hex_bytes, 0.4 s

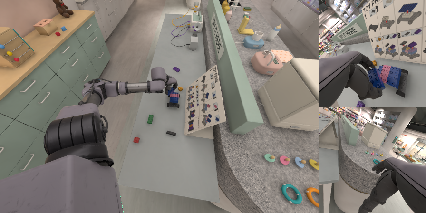R 345 579 -256, 1 96 26, 76 -18 63, 96, tips 15 -12 123, 26 105 124, 5 106 125, -16 106 122, -40 102 103. L 76 637 548, -1 100 0, -73 -1 -68, 57, tips 15 -10 124, 24 -83 126, 5 -83 125, -12 -42 56, -28 -39 51. Base. Head 68 57. Camera 770, 0 84 54, 100 0 0

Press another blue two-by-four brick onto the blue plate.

8008008008008008000008008008008008008008008008008008008008008008007EA69C8378087F3D548D2800800800800800800800800800800800800800800800800800800800800
